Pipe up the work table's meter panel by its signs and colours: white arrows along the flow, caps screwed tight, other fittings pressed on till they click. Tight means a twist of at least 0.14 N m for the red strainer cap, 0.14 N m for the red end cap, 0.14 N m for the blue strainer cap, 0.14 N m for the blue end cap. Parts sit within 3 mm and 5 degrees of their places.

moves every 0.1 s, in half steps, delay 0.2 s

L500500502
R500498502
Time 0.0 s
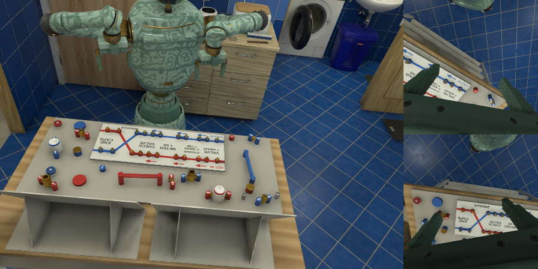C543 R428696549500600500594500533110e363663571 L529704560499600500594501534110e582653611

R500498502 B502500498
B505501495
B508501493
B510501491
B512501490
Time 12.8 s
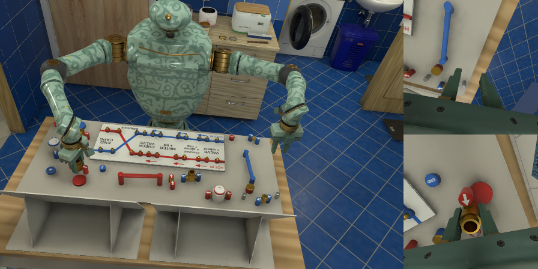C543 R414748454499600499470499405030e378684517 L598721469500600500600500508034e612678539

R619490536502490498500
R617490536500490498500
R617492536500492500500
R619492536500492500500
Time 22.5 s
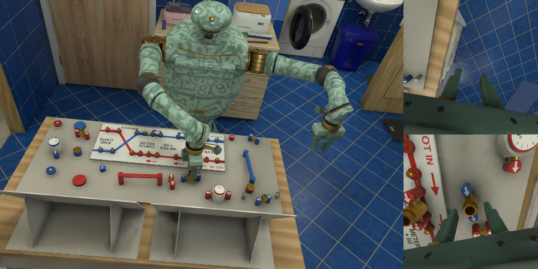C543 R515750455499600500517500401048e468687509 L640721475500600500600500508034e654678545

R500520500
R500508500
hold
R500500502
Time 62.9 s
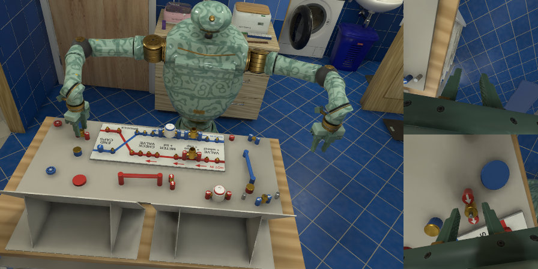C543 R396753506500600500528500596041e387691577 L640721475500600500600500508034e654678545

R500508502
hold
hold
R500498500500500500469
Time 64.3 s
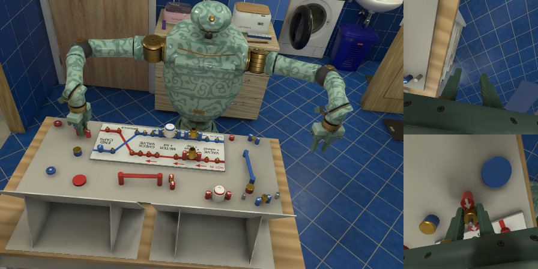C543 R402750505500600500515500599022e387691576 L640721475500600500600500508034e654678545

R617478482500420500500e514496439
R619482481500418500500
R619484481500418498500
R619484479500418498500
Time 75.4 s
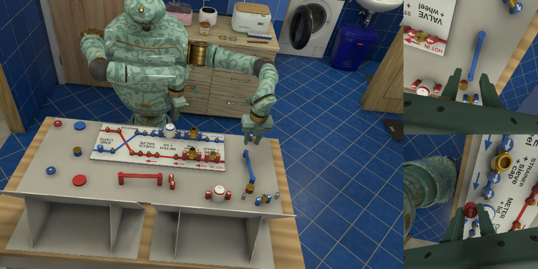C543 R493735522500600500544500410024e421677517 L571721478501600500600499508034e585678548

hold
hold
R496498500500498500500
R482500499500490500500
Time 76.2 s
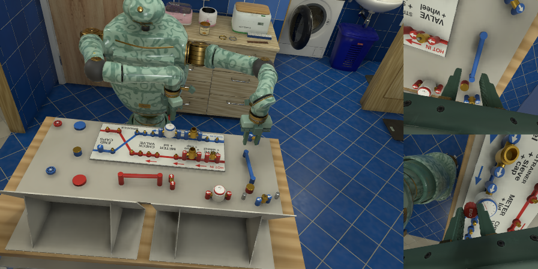C543 R487736521500600500555500416024e413676514 L571721478500600500600500508034e585678548

R379510488500432500500
R377510488500430502500
R375510489500430502500
R375512489500430502500e381492526
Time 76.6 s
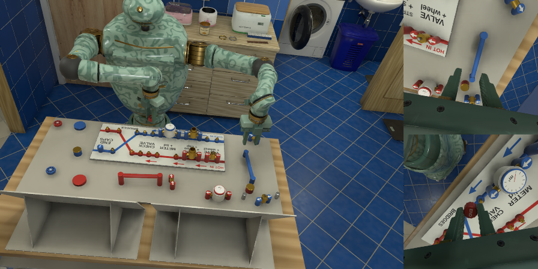C543 R463738519501600500587499451024e388674513 L571721478500600500600500508034e585678548

R377512488500432502500e381494536
R383514488500434502500
R394516490500438502500
R422520493500454502500
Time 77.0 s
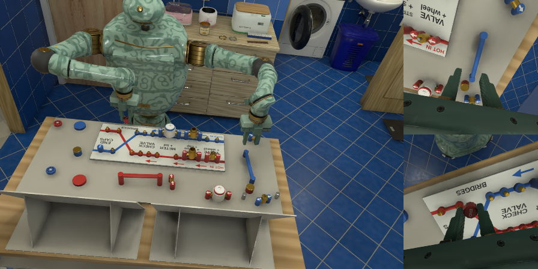C543 R436741517500600500600500500024e363672521 L571721478500600500600500508034e585678548

R452522496500472500500
R478514497
hold
R500498500498500502500
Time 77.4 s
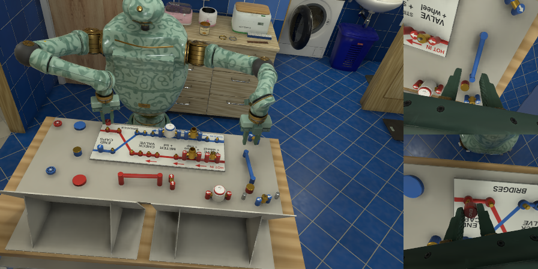C543 R422745515500600501595499530024e352673527 L571721478500600500600500508034e585678548

hold
R500500502500500500500
hold
R500506500
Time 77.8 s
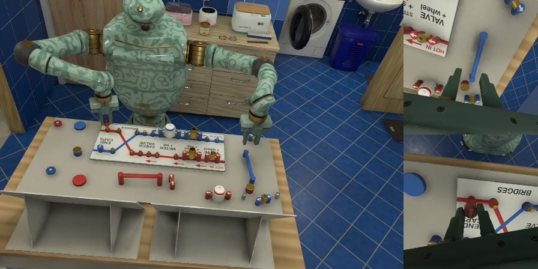C543 R421745515499600500595501530024e353673527 L571721478500600500600500508034e585678548

R500512500
R500514500
R500514500
R500516502
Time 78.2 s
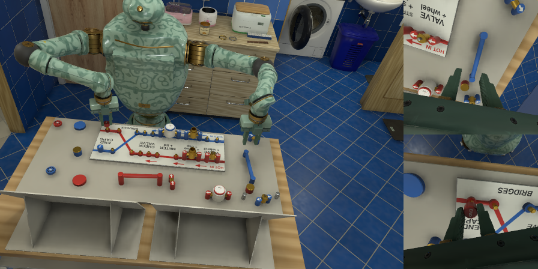C543 R421747515500600500595500530024e353674526 L571721478500600500600500508034e585678548

R500516502
R500512500
R500508500
hold
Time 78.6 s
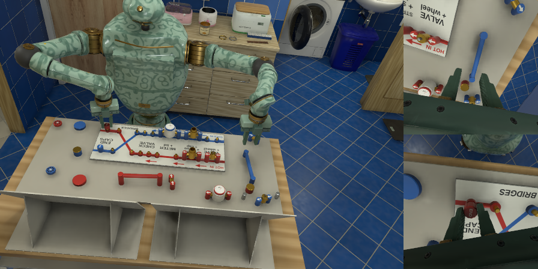C543 R422751515500600500595500530024e353676525 L571721478500600500600500508034e585678548

hold
R498502500500516500500
R498502500500544500500
R498502500500572500500
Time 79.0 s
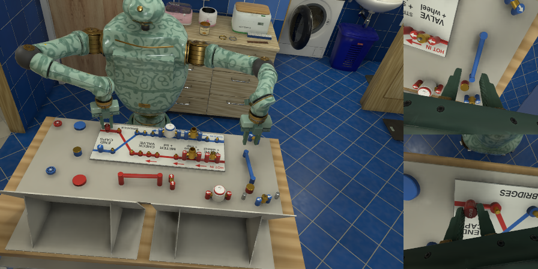C543 R422751515500600500597500526024e353676526 L571721478500600500600500508034e585678548

R498500500500592500500
R498500500500604500500
R498502500500608500500
R498502500500608500500
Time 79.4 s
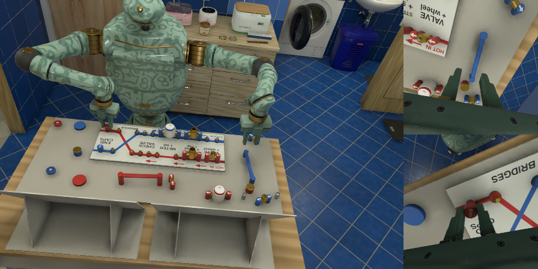C543 R422751515500600500593500463024e352680526 L571721478500600500600500508034e585678548

R498500500500608500500
R498500500500608500500
R498502500500608502500
R498502500502608500500
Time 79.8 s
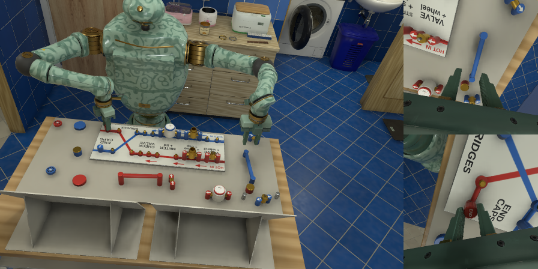C543 R422751515500600500537500407024e351686526 L571721478500600500600500508034e585678548

R498502500502608500500
R498502500502606500500
R498500500502608500500
R498500500502608500500
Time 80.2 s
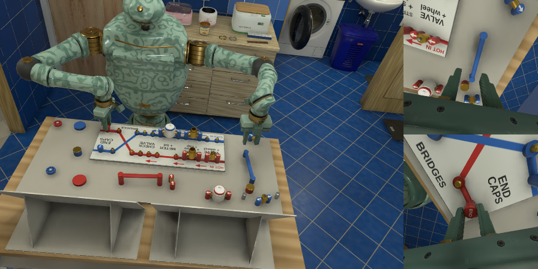C543 R422751516500600500459500409024e350692527 L571721478500600500600500508034e585678548

R498502500502608500500
R498502500502608500500
R498502500502608500500
R498502500502608500500
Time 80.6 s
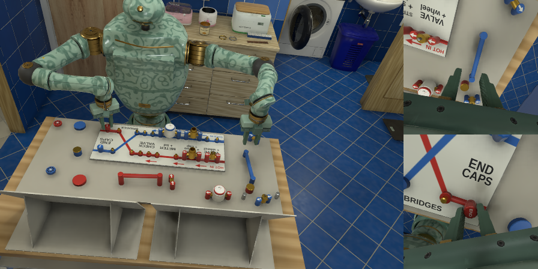C543 R422751516500600500406500466024e350698527 L571721478500600500600500508034e585678548

R498502500502606500500
R498502500500606500500
R498502498500608500500
R498502498502608500500
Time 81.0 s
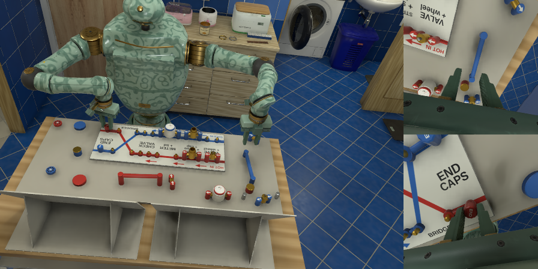C543 R422751516500600500410500544024e351704528 L571721478500600500600500508034e585678548

R498502498502608500500
R498502498500608500500
R498500498500608502500
R498502498502598500500
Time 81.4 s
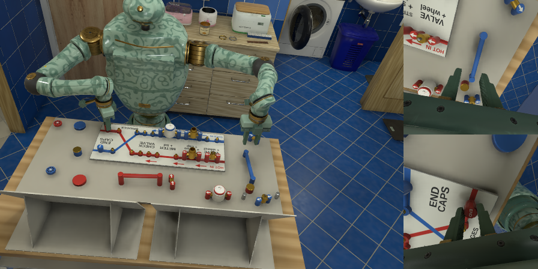C543 R422752516500600500470500595024e352711529 L571721478500600500600500508034e585678548

R498502498502582500500
R498500498500556500500
R498500498500524500500
hold
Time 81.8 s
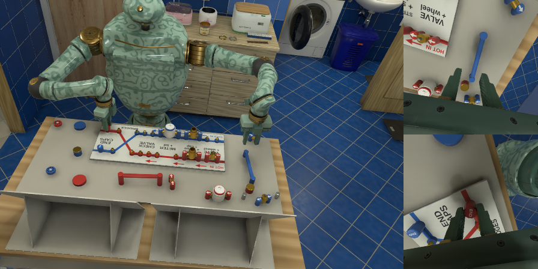C543 R422752516500600500530500596024e354716530 L571721478500600500600500508034e585678548

R498500498500500500500
hold
R500500500
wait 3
R500500500500500500500
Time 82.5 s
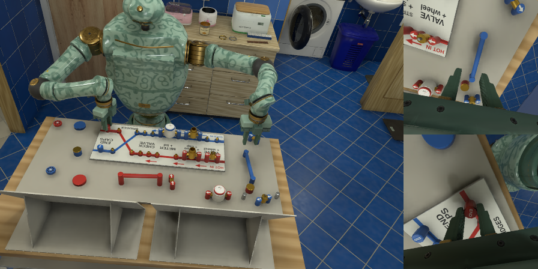C543 R422752516500600499532500595024e354716530 L571721478500600500600500508034e585678548

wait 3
R500500500500502500511
R498500500500500500500e496490498
R498500498500474500500e490468494
R500500500500442500500
R500498502500416500500e492460492
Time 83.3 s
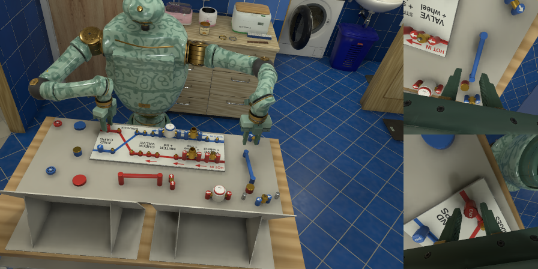C543 R422752515500600499530501595035e353713529 L571721478500600500600500508034e585678548

R500498502500400500500
R500498500500392500500
R500500502500390500500
R500498502500392500500
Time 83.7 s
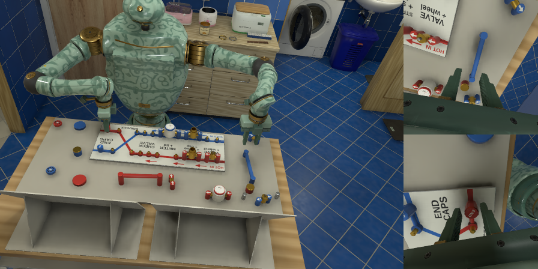C543 R422752515500600500466500594035e351705528 L571721478500600500600500508034e585678548

R500498500500392500500
R500498500500392500500
R500500502500390498500
R500500502500390498500
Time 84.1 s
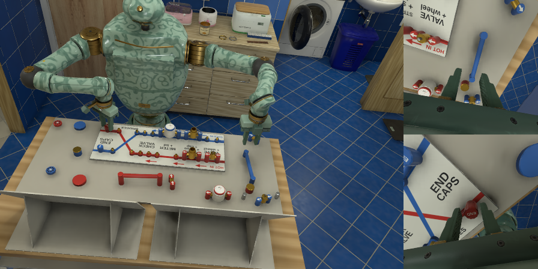C543 R422752515500600500408499539035e351698527 L571721478500600500600500508034e585678548

R498498500498392500500
R500498500498392500500
R500498502500392500500
R500498502500392500500e502482498
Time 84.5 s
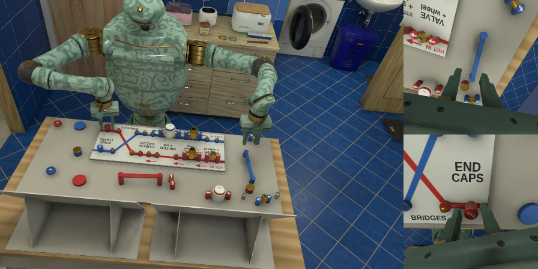C543 R422752515500600500409500460035e351691526 L571721478500600500600500508034e585678548

R500498500500390498500
R500500500500390498500
R500500500500392500500
R500498502500392500500
